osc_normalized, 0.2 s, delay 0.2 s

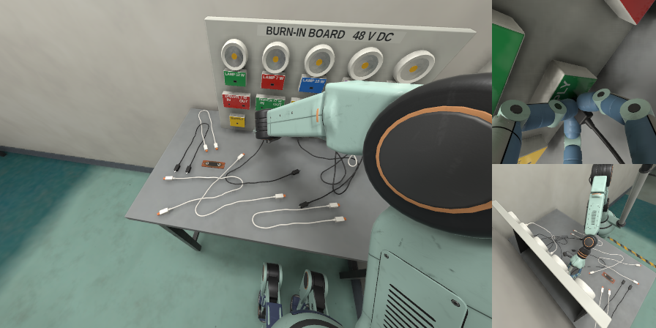R 608 227 867, 74 2 -67, -67 -1 -74, 5, tips 0 -4 139, 11 6 143, -13 6 143. Base. Head 10 54. Camera 71 222 1324, 59 10 -80, 17 -99 0

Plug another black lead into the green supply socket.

[-0.056, -0.002, 0.017, 0.000, 0.000, 0.000, 0.88, 0.000, 0.000, 0.000, 0.000, 0.000, 0.000, 0.000, 0.000, 0.000, 0.000, 0.000, 0.000, 0.000, 0.000]
